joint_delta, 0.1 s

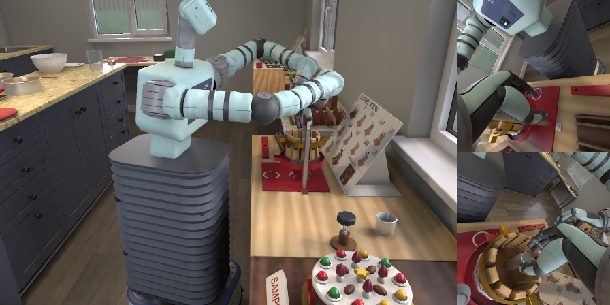R joints 96 13 -59 56 -101 107 74, 467 120 206, -1 -1 -100, -71 71 0, 31, tips 13 16 105, 20 60 106, 5 60 106. L joints 89 95 -83 112 -69 91 60, 381 293 201, 1 0 -100, 49 87 0, 19, tips 13 -17 104, 13 -62 105, 5 -36 62. Torso joints 203. Base. Camera 618 -1143 629, -30 87 -39, 95 32 -2

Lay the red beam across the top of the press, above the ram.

R474557522605493502554514t500494500i500507500m500508500 L500499500500500500502501t500500500i500500500m500500500 B500500500
